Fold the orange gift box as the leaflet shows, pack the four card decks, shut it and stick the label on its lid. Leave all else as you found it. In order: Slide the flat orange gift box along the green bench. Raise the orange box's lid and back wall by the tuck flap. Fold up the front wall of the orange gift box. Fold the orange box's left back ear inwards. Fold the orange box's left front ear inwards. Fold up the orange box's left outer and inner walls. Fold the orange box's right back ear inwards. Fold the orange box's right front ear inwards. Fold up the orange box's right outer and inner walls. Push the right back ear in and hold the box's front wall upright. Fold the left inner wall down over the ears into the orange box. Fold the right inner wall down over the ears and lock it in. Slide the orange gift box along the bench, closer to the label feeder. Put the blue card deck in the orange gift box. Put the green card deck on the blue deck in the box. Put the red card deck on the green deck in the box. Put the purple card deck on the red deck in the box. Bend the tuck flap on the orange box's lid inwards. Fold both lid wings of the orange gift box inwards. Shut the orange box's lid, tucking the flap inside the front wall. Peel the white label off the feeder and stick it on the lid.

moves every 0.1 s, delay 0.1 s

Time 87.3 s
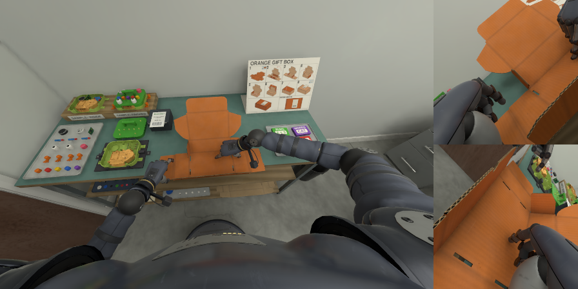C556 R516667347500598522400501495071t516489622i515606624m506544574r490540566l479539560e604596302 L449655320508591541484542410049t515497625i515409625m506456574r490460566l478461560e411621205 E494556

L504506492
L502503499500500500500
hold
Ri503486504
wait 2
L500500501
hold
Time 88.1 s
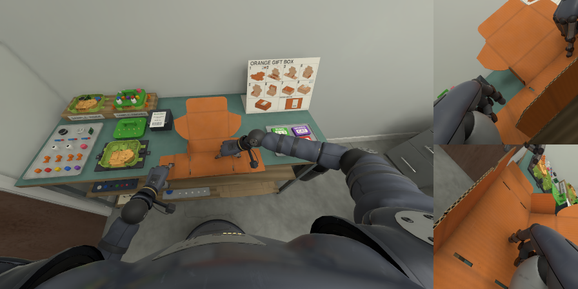C556 R516667347500598522400501495071t516489622i515606624m506544574r490540566l479539560e604596302 L450657318507591542485542411049t515497625i515409625m506456574r490460566l478461560e414621202 E494556

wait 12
Ri502486504
hold
L506501503
L515501507
L519500509
L518500508
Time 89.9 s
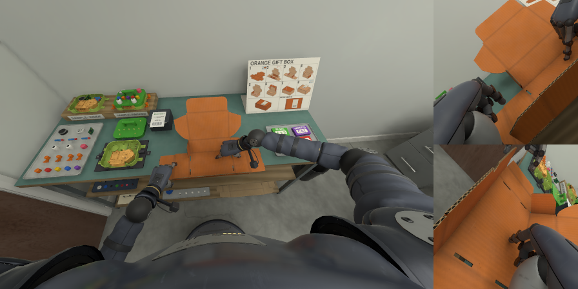C556 R516667347500598522400501495071t515489622i515605624m506544574r490540566l479539560e604596302 L455657320507591542485542411049t515497625i515409625m506456574r490460566l478461560e419624204 E494556

Ri503486504 L513500508
L504498511501500500500
L499496514503500499500
L499494517505500499500
Ri504486504 L501493519507500499500
